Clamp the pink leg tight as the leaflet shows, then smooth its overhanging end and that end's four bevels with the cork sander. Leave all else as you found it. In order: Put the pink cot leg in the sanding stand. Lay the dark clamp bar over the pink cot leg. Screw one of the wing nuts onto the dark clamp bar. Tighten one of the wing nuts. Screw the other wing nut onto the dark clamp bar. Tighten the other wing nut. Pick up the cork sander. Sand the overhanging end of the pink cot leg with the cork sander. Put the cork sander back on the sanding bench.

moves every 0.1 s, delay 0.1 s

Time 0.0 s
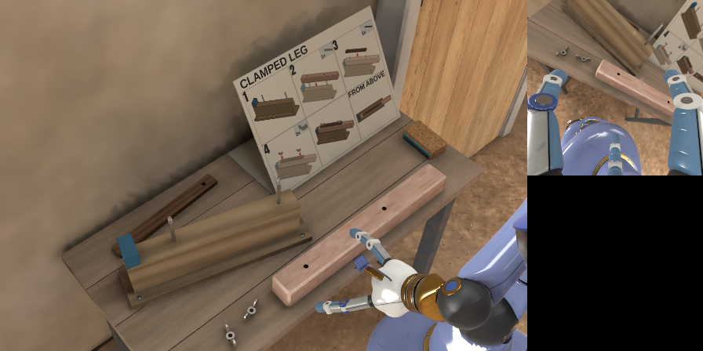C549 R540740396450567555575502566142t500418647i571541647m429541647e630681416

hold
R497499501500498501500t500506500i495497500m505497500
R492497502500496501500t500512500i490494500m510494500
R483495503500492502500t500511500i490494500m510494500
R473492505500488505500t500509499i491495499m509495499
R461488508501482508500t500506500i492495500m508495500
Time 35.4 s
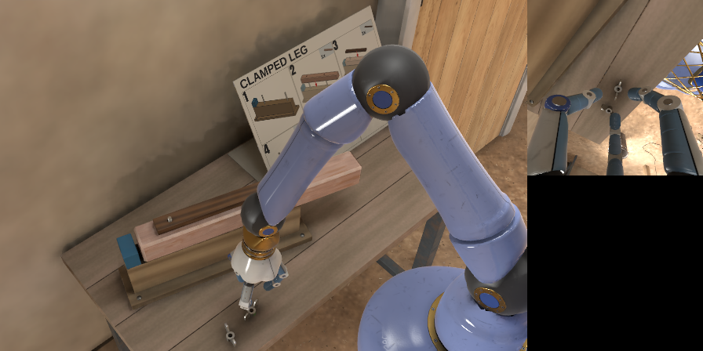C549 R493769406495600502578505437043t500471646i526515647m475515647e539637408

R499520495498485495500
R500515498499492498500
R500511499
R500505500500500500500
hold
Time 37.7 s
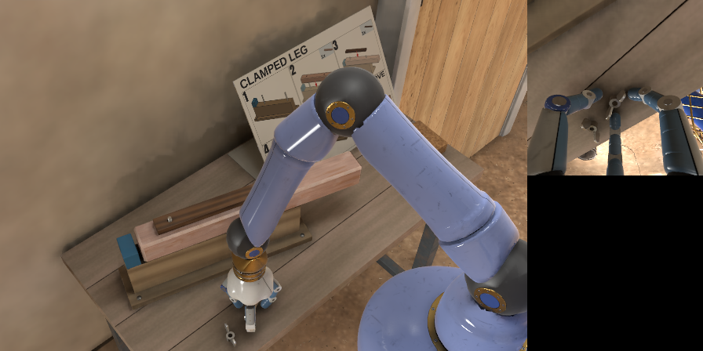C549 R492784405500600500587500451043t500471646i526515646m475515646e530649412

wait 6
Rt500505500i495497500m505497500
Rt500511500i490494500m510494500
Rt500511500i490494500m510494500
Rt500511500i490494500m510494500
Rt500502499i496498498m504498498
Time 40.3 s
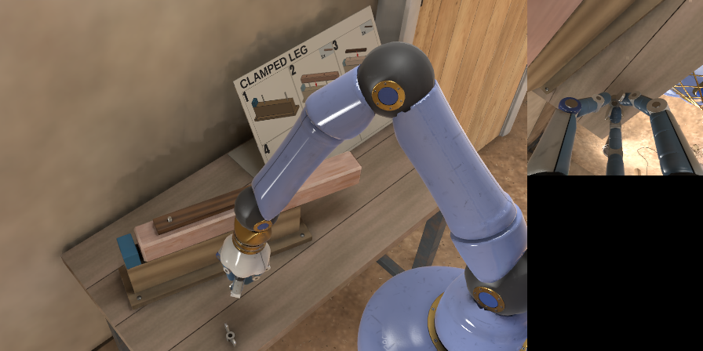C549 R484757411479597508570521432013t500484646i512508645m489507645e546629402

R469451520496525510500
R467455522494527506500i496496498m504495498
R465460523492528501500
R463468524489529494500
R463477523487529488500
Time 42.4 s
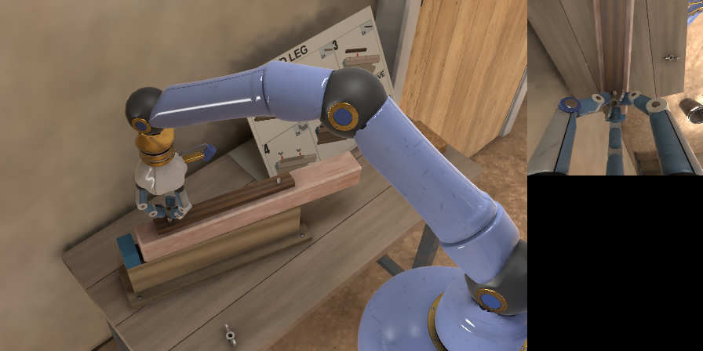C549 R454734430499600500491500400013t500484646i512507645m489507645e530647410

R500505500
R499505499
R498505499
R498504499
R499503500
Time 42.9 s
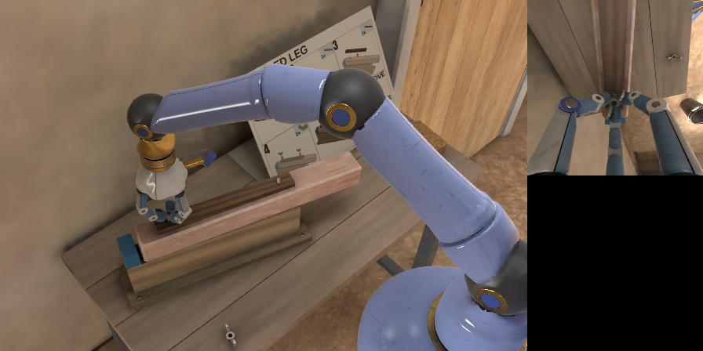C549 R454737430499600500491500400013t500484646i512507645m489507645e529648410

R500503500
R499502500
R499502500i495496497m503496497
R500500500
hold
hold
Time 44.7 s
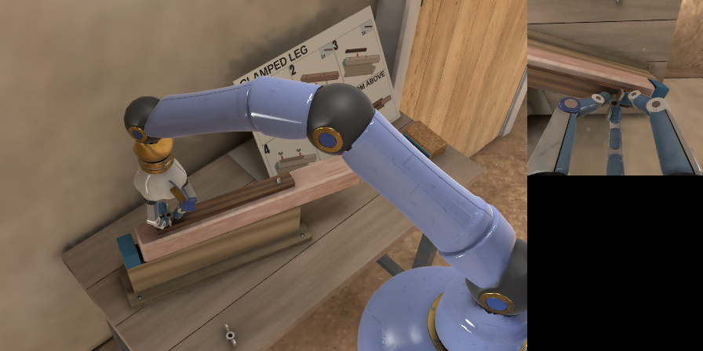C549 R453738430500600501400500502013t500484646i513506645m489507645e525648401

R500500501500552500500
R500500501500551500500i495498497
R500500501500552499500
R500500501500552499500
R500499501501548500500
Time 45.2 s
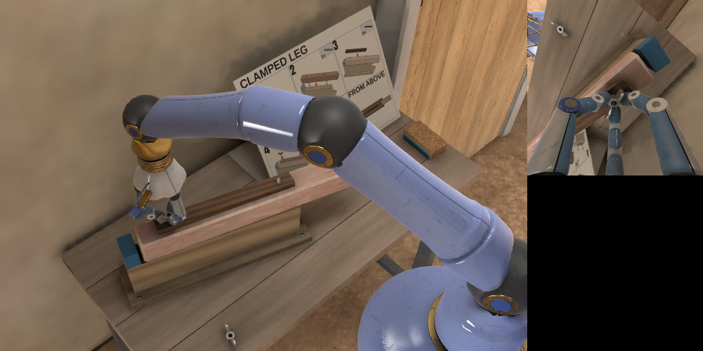C549 R454738431502600500446501584013t500483646i512506645m488506645e522649397

R501499501501530500500
R500498501500511500500i496499499
hold
hold
R500498500t500509496i495497498m505495498
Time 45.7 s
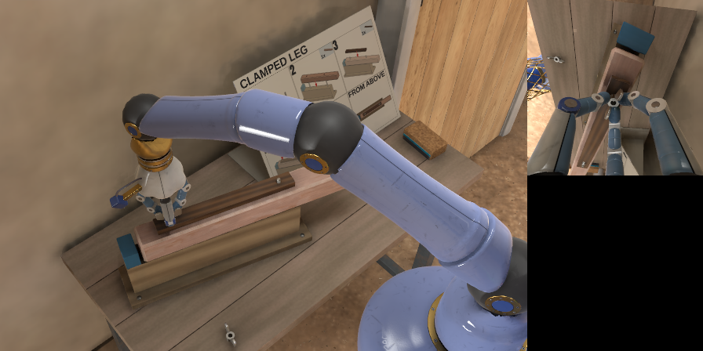C549 R454737431502600500471500596013t500483646i511506645m488506645e521649395

R500497500t500512494i492495495m508493495
R500497501
R500497501t500513494i491495495m509492494
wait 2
R500499500500500501500t500506497i496497498m505496497
R500500499500500502500t500499500i500499500m500499500
Ri501500500m499500500
R498498498t500499500i501501500m498501500
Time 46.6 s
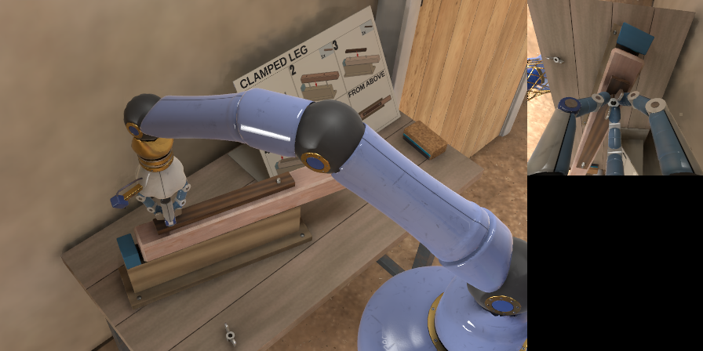C549 R454737431500600500471500596014t500482646i512506645m487506646e522648395

R496497499t500498500i502501500
R495496500t500497500i503501500m498501500
R493496502t500492500i509505500m492505499
R492497504t500487500i514508501m486509499
R490499507t500487500i515509501m486509500
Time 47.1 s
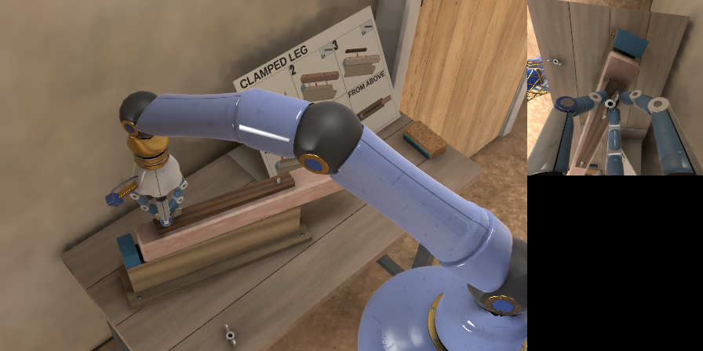C549 R451736431500600500471500596028t500476647i518510645m481510646e520651396

R490500510500499500500m491506501
R490500517500494501500t500496500
R492500524500489501500
R503500525500486500500
R515501520500486500500
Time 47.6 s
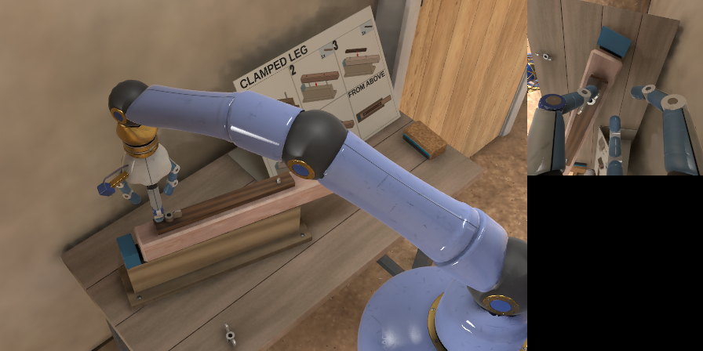C549 R446736439500600500461500592056t500462647i530517646m469518647e518660403

R521500503501486501500t500503499
R521500487501486500500t500503499
R508500474500486500500
R491500471500486500500t500497501
R477500481500486499500
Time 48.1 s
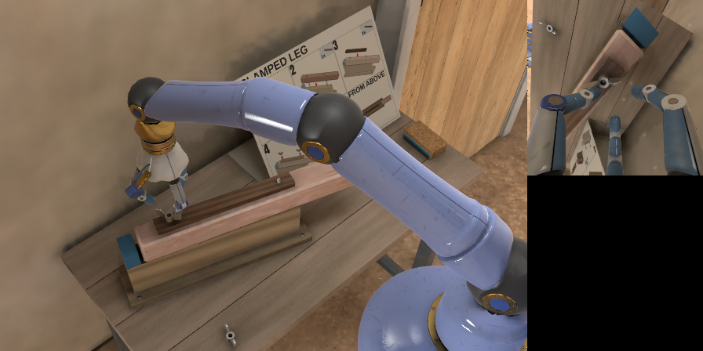C549 R453736436499600500438499579053t500468645i530517646m469518647e522650399

R470500494500486500500t500496501
R475501510500486500500
R487500521500486500500
R504500522500487501500t500504500
R518500515500487501500t500505500
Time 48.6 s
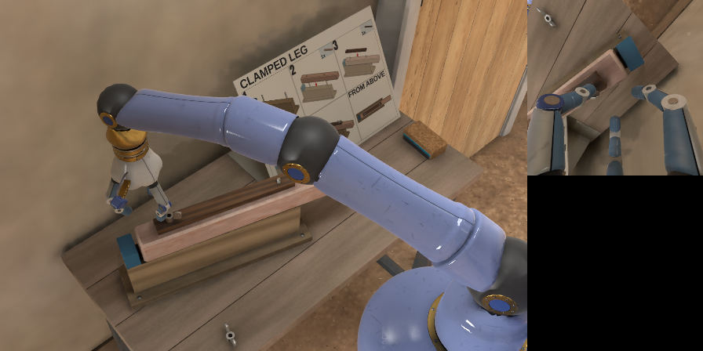C549 R442736437501600500420500560057t500460647i530517646m469518647e516663404

R524500499500486500500t500505499
R522500483500486500500t500501500
R507500473501486500500
R492499471500486500500t500496501
R478500481500486500500t500496501
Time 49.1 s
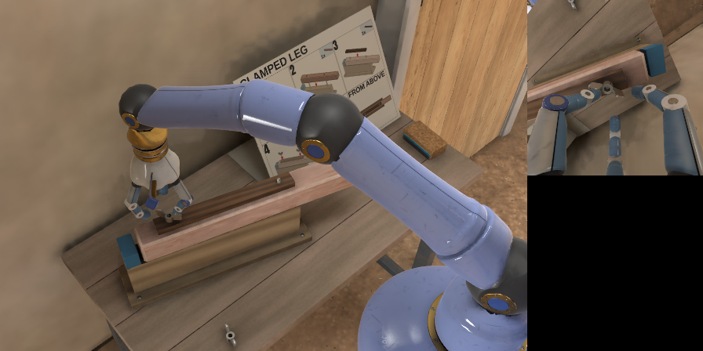C549 R450736432500600501407499537053t500468646i530517646m469518647e522651400

R471500494500487500500t500498500
R477501510500487500500
R490501521500486500500
R508500521500487501500t500505499
R521500514500487501500
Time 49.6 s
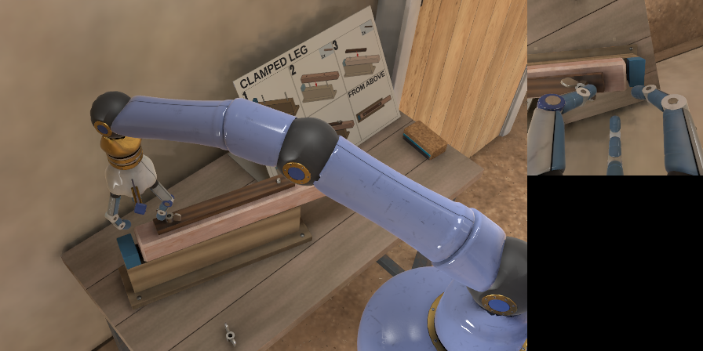C549 R441736433500600500401500512056t500463647i530517646m469518647e517662404

R526499496500486500500t500501500
R522500481500486500500t500498500
R507500472500486500500t500496500
R492499471500486500500t500496501
R479500482500487500500t500498501
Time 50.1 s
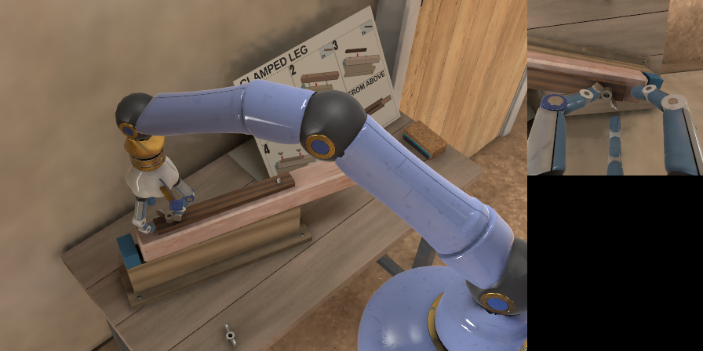C549 R449736427500600500401500485055t500464646i530517646m469518647e522650400

R474500496500487500500
R481501512499487500500
R494500523500486500500t500505499
R511500522500486501500t500505499
R524500512500486501500
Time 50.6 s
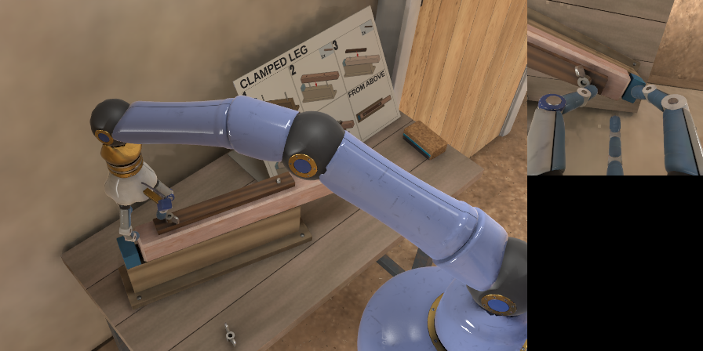C549 R442736429500600500408500461054t500466646i530517646m469518647e519659404

R528500495500486500500
R523500480500487500500t500496500
R507500472500487500500t500496501
R492499472500487500500
R480499484500486499500
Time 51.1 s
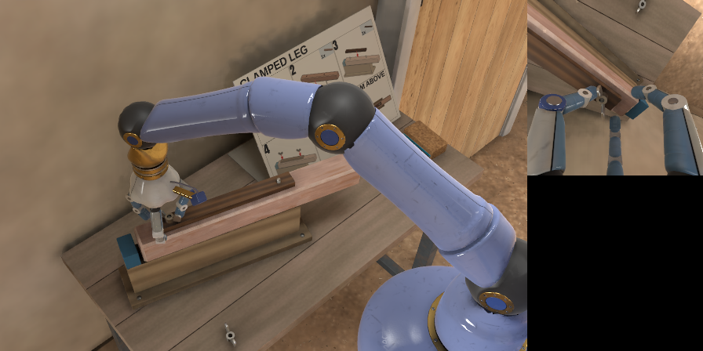C549 R451737423499600500421500438056t500462647i530517646m469518647e525648401

R476500499500486499500
R484501515500487500500t500504499
R496501525500487501500t500503499
R514500522500486501500
R527500512500486500500
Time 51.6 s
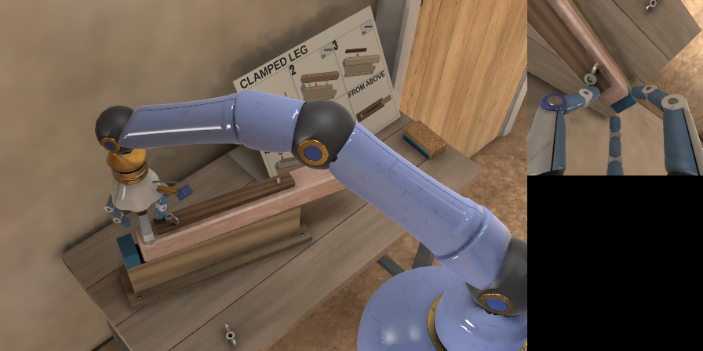C549 R444737426500600500439500420053t500467646i530517646m469518647e522654405

R528500499500486500500t500497501
R522500490500486500500t500496501
R514499497500486500500
R507499507500485500500i498499500m502499500
R503499509499485499500i493496500m507496500
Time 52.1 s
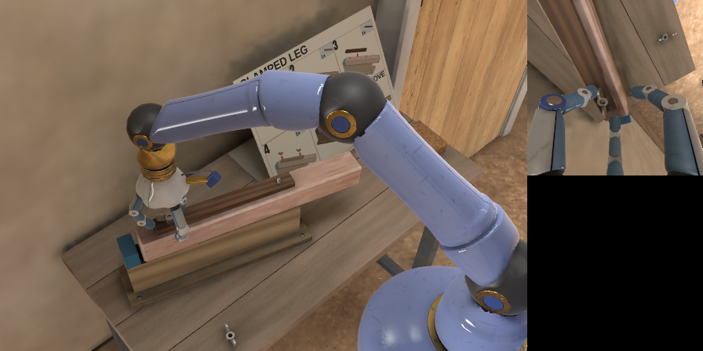C549 R456737426499600501464501407055t500463647i530517646m469518647e530645407

R501500504499487499500t500504499i497498499m504498499
R500500501500492500500t500517495i483491493m517490493
Rt500505500i498499500m503498500
Rt500502501i500500502m501500502
Rt500500502i503501503m497502503
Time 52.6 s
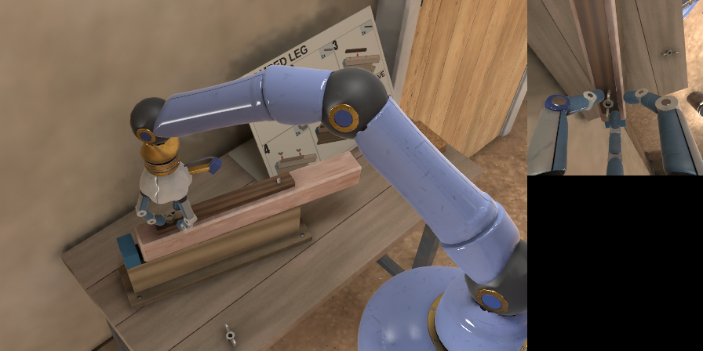C549 R456737428500600500479500402033t500473645i520512644m480511644e530646408

Rt500503501
Rt500503499i496498499m505497498
R500500500500502500500t500515494i480489491m520488490
R499500499500515500500t500501500i499500500m501499500
R498500497500531500500t500497502i505503503m494504503
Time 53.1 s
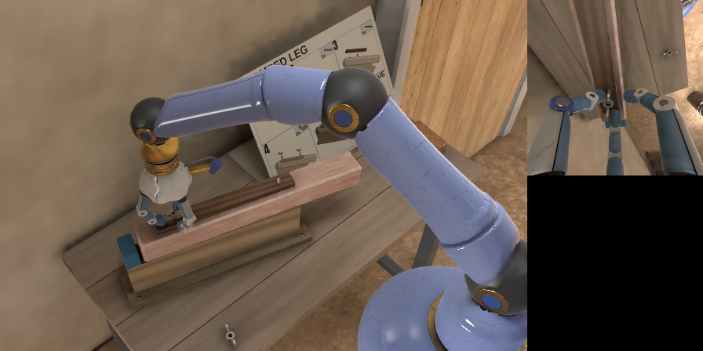C549 R456737428500600500475500403015t500480644i512507642m489506642e530646408

R496499496500544500500t500494503
R495499497500550500500m494503502
R494500499500552500500
R494500500500552500500
R494500502500551500500t500501500
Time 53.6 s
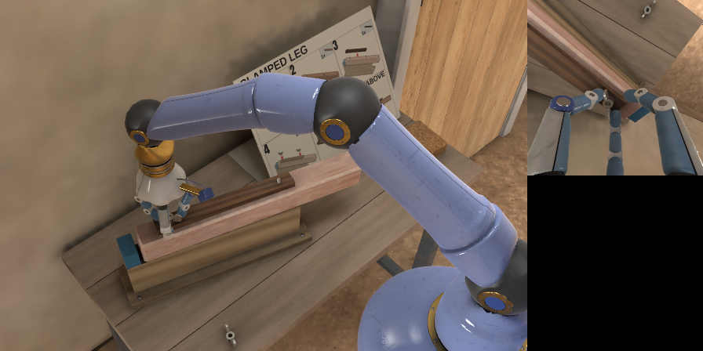C549 R453737427500600500410500457033t500474647i520512647m480512646e526647402

R494500503500550500500
R495500503500548500500t500502500m498500501
R496500503500545500500t500503499
R497500504500541500500
R498501504500538500500t500504499
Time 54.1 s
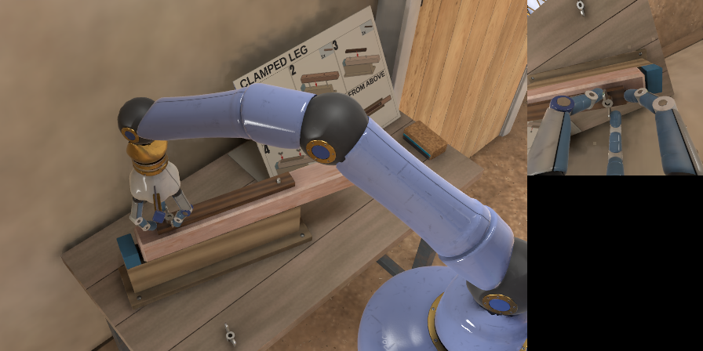C549 R451737428500600500410500544034t500473648i521512647m479513647e522649398

R499500504500535500500t500505498m498499500e495503492
R499500504500533500500m497498500
R499500503500530500500t500506498
R500500503500528500500t500507498m495497501
R500500503500527501500m494496501
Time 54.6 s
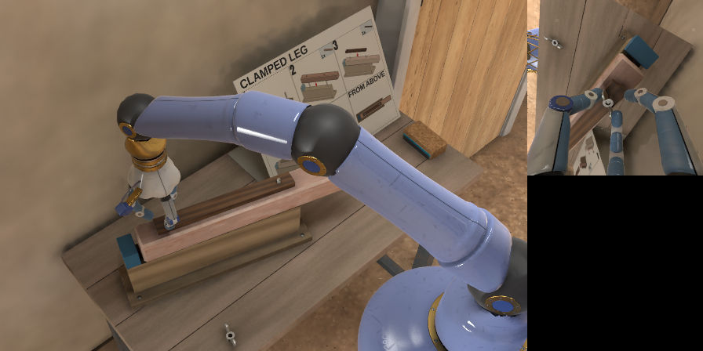C549 R451737430501600500453500588034t500472648i521512647m481515646e520651395

R500500503500527501500t500508497
R500500503500526500500t500509497
R499500502500525500500t500510497
R499500502501520500500t500511496m491495501
R499500502501513500500t500512496
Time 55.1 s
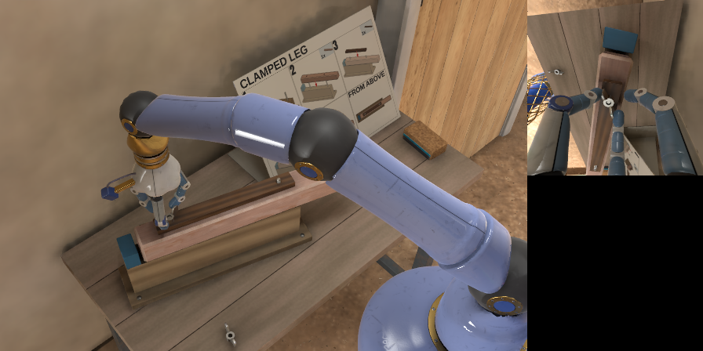C549 R452737431500600500497500600034t500472648i521512647m484517646e519651393

R498500502500510500500m490494502
R498500502500509501500t500513496m489493502
R499500502500509501500t500513495m488492502
R499500502501510500500t500514495m487491502
R498500502501510500500t500514495m486490502
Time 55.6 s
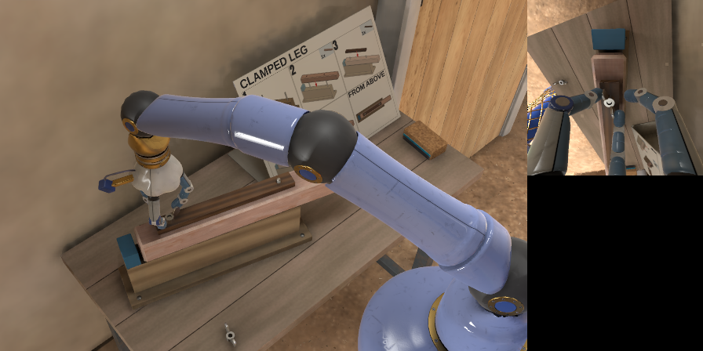C549 R452737432500600500512500599034t500472647i521512647m484517646e519651393

R498500502500510501500t500515495
R499500502500510501500t500515494m485489501
R499500503500510501500t500516494m484488501
R499500503500510500500m484487501
R499500503500510500500m483486501
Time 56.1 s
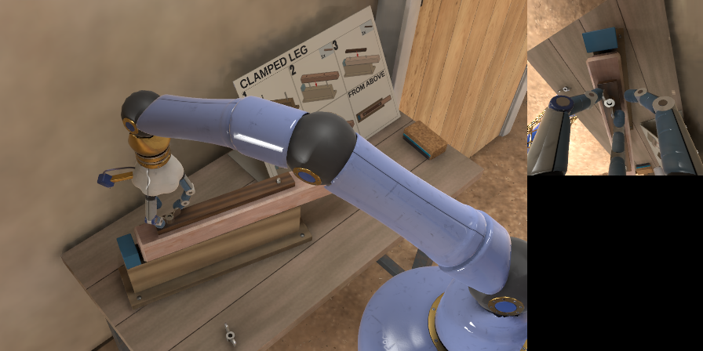C549 R452737432500600500527500596034t500473647i521512647m483517646e519651392

R499500503501511501500t500517494m482486501
R499500503501511501500t500517493m482485501
R499500503500510500500t500518493m481484501
R499500503500510500500
R500500503501511501500t500519493m480483501
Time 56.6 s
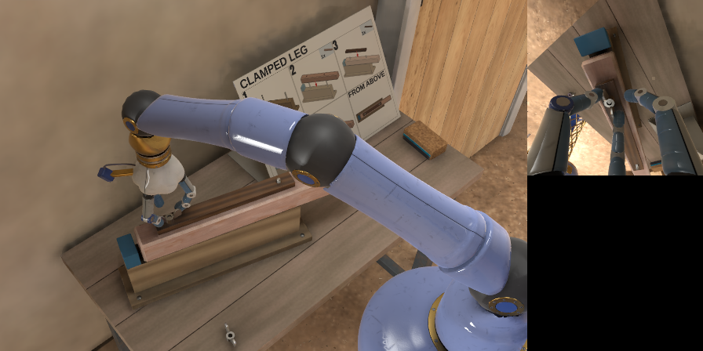C549 R452737432501600500540500592034t500473647i521512647m482517646e519652392

R500500503501511501500t500519492m480482500
R500500503500511500500
R500500500500499500500t500520492m479481500
R499500500m478481500
Rt500520491m478480499
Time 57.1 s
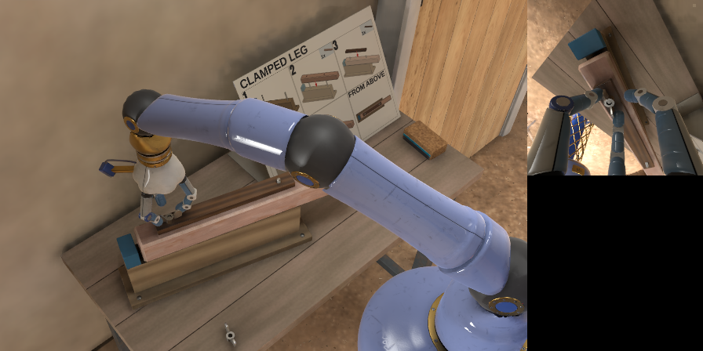C549 R452737432500600500544500590034t500474647i521512647m481516647e519651391

Rt500520491m478479499
Rm478479498
R501500501500502500500t500517492i503502500m475480498
R500499500500498500500i504502500m474480498
R500497500500494501500t500516492m473479498
R501492498501491502500m473479498
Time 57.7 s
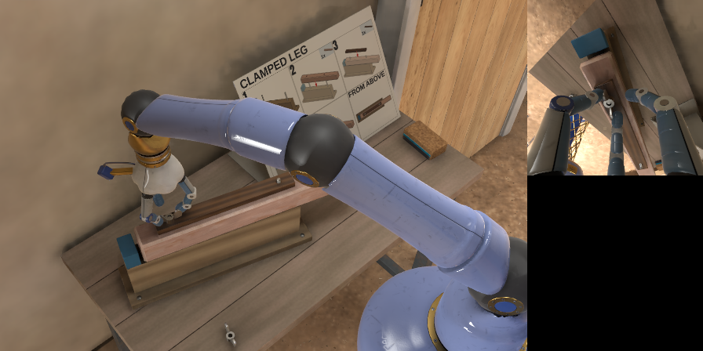C549 R452737432501600500539500592037t500474647i523513647m479515646e519651392

R503486496502487503500t500514492i502501500m473481497
R508481491503483506500t500512493m473483497
R513480485505479509500t500510494
R516489479508471512500t500495502m497498499
R517499478511465512500t500487506m515510502
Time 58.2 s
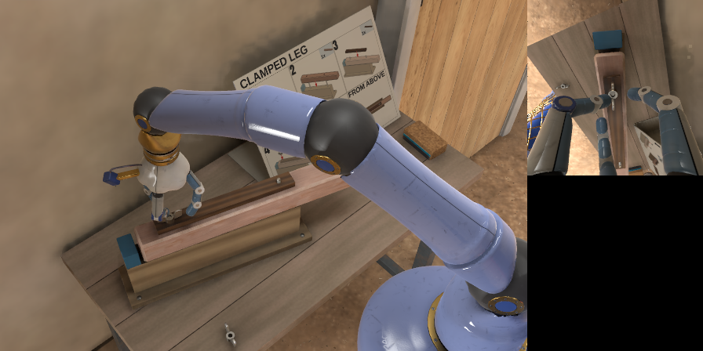C549 R455731428488599505506495600044t500486640i526515647m454500645e530636387

R520506476513462510500t500487506m518512502
R521511474513461507500t500491504m514509501
R519515475512462503500t500496501m508506500
R518517477512463499500
R517520477511464497500
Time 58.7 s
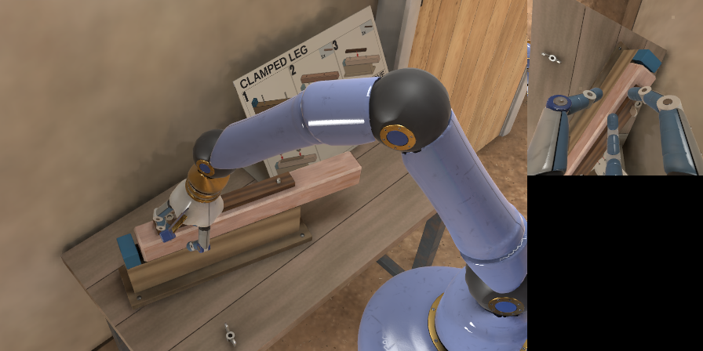C549 R465736415468594511441471575044t500470647i526515647m473514647e544625385

R517524476510464495500
R518529476509462492500
R519534475508461489500
R518538475506460487500
R517540476504461485500
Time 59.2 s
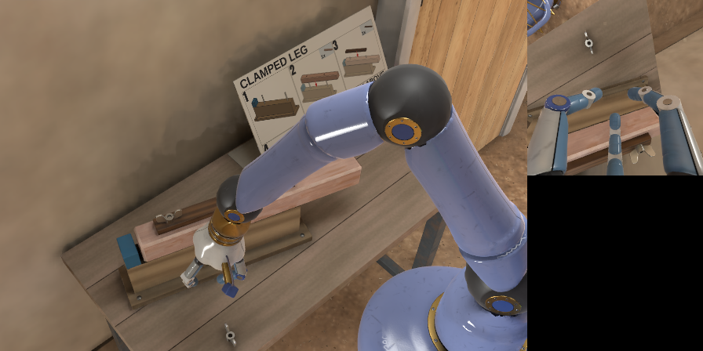C549 R475752402475597507404474511044t500470646i526515647m474515647e540629387

R515541479502465485500
R511540482500471486500
R508535488499480489500
R506528492498487492500
R503519496499494496500
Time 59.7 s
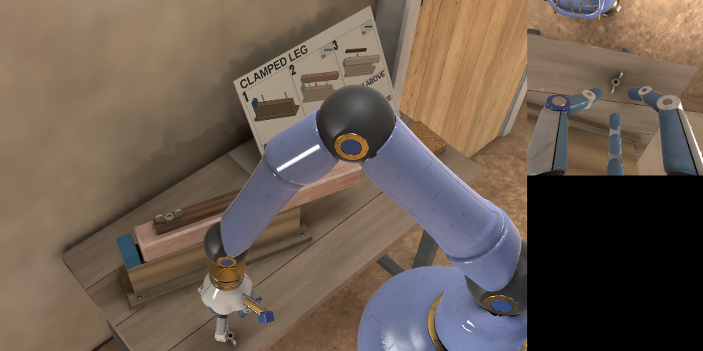C549 R482773392497600501409498458044t500470646i526515647m474515647e526642392

R501512499500498499500
hold
hold
hold
R500500500
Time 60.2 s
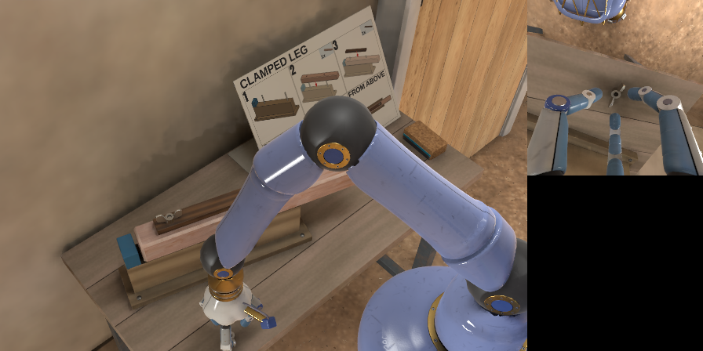C549 R483777392499600500411500455044t500470646i526515647m474515647e524644392

hold
R500502499500499500500
R499504499500498499500
R499505499499497499500
R499506499499497500500
R499505500
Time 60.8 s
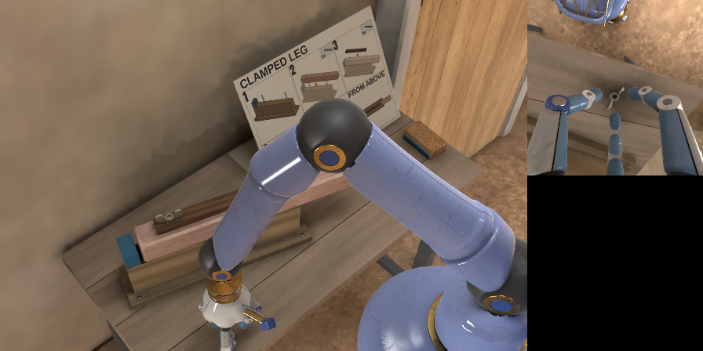C549 R482780391500600499413500451044t500470646i526515647m474515647e523646393

R499505500
R500506500
R500506500
R500505500
R500505500
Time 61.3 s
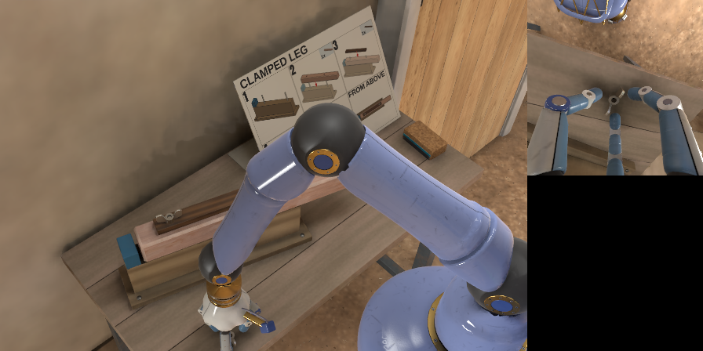C549 R482783391500600499413500451044t500470646i526515647m474515647e521648393

R501504500
R500503500
R500503499
R500500500
Rm500501500
hold
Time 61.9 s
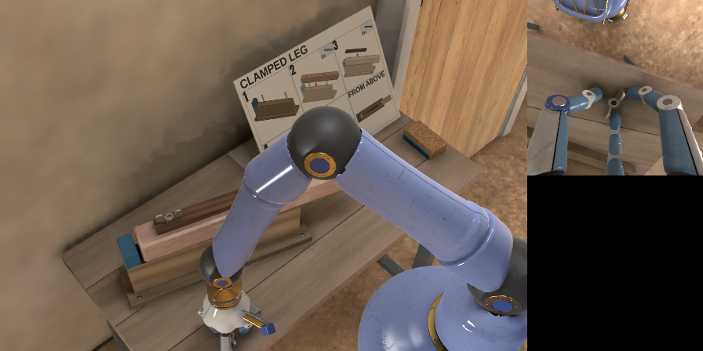C549 R482784391500600499413500451043t500470646i526515647m474515647e521649393

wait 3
Rt500501500i499499500m501500500
R500499499t500506500i494497500m506497500
Rt500512500i489494500m510494500
Rt500512500i489494500m511494500
Rt500509500
Rt500503499i494497498m506497498
